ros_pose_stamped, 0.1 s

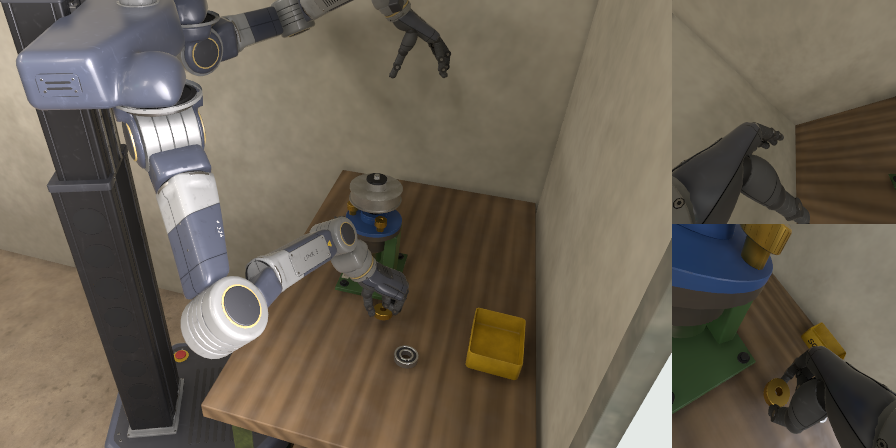R 460 -197 36, 0 -1 -100, 100 0 0, 21, tips 16 21 124, 15 67 125, 7 46 62, -10 43 56, -22 42 51. L 582 175 408, 0 0 -100, -100 -1 0, 96, tips 15 12 123, 21 -106 124, 4 -106 125, -13 -107 122, -28 -104 102. Base. Camera 248 -970 821, 11 81 -58, 99 -12 2
right_pose: {position: {x: 0.4602, y: -0.1967, z: 0.0358}, orientation: {x: 0.707, y: 0.707, z: -0.002, w: 0.004}}
right_gripper: {position: 0.0209}
right_thumb: {thumb_x: 0.0156, thumb_y: 0.0205, thumb_z: 0.1241}
right_index: {index_x: 0.0149, index_y: 0.0673, index_z: 0.1251}
right_middle: {middle_x: 0.0068, middle_y: 0.0455, middle_z: 0.0624}
right_ring: {ring_x: -0.0097, ring_y: 0.0431, ring_z: 0.0562}
right_little: {little_x: -0.0216, little_y: 0.0418, little_z: 0.0509}
left_pose: {position: {x: 0.5821, y: 0.1749, z: 0.4075}, orientation: {x: -0.709, y: 0.705, z: -0.002, w: 0.000}}
left_gripper: {position: 0.0960}
left_thumb: {thumb_x: 0.0151, thumb_y: 0.0120, thumb_z: 0.1231}
left_index: {index_x: 0.0211, index_y: -0.1057, index_z: 0.1242}
left_middle: {middle_x: 0.0040, middle_y: -0.1062, middle_z: 0.1253}
left_ring: {ring_x: -0.0125, ring_y: -0.1069, ring_z: 0.1215}
left_little: {little_x: -0.0281, little_y: -0.1044, little_z: 0.1022}
base: {forward: 0.0000, left: 0.0000, turn_left: 0.000}

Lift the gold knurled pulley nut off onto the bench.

right_pose: {position: {x: 0.4597, y: -0.1973, z: 0.0342}, orientation: {x: 0.707, y: 0.707, z: -0.003, w: 0.001}}
right_gripper: {position: 0.0057}
right_thumb: {thumb_x: 0.0169, thumb_y: 0.0345, thumb_z: 0.1211}
right_index: {index_x: 0.0169, index_y: 0.0537, index_z: 0.1214}
right_middle: {middle_x: 0.0069, middle_y: 0.0455, middle_z: 0.0623}
right_ring: {ring_x: -0.0098, ring_y: 0.0433, ring_z: 0.0560}
right_little: {little_x: -0.0213, little_y: 0.0418, little_z: 0.0508}
left_pose: {position: {x: 0.5819, y: 0.1748, z: 0.4076}, orientation: {x: -0.709, y: 0.705, z: -0.002, w: 0.001}}
